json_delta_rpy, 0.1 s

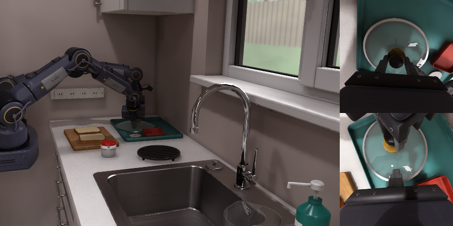R 645 43 31, 20 47 -86, 92 -39 0, 0. L 677 124 59, 0 0 -100, 17 -99 0, 46. Base. Camera 99 -1709 521, 38 90 -22, 92 -38 3

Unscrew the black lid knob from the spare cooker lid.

{"left": {"position": {"x": 0.1, "y": 0.0, "z": -0.3}, "rotation": {"roll": 0.0, "pitch": 0.0, "yaw": 0.1}}}
